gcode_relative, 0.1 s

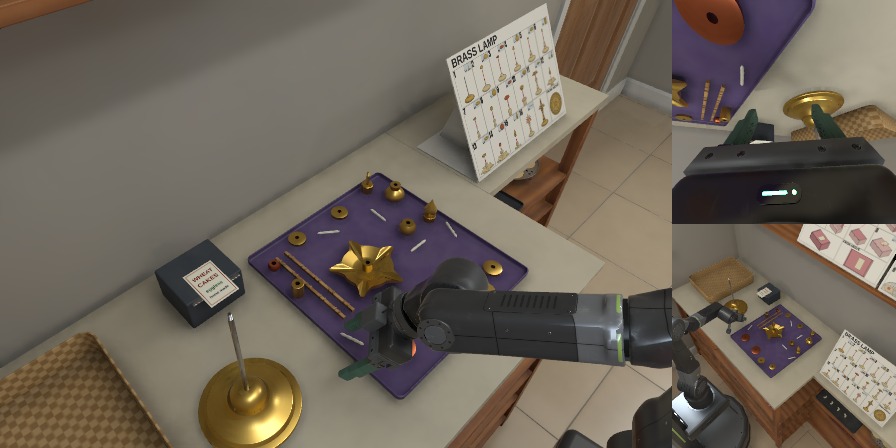R 517 125 85, 52 33 -79, -54 84 0, 78. Base. Camera 265 489 835, 43 -54 -72, -78 -63 1

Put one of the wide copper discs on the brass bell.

G91 G1 X-9.7 Y-21.5 Z-4.2
